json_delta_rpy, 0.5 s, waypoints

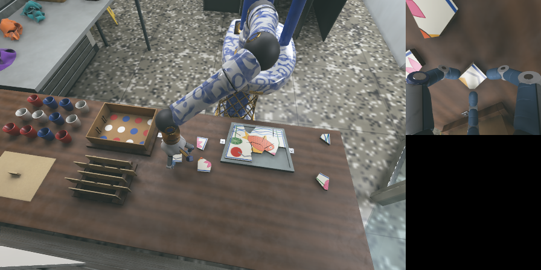R 540 -262 17, -1 -1 -100, 40 -91 1, 52, tips 0 -34 135, 30 17 135, -29 17 135. Base. Camera 873 -97 753, -52 -8 -85, -15 99 0

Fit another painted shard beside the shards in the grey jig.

{"arm": {"position": {"x": -0.3, "y": -1.3, "z": -12.2}, "rotation": {"roll": -0.1, "pitch": 0.0, "yaw": 0.0}, "grip": 0.35, "thumb": {"thumb_x": 0.0, "thumb_y": 3.0, "thumb_z": -1.0}, "index": {"index_x": -2.4, "index_y": -1.5, "index_z": -1.0}, "middle": {"middle_x": 2.0, "middle_y": -1.0, "middle_z": -1.0}}, "base": {"forward": 0.2, "left": 0.0, "turn_left": 0.0}}
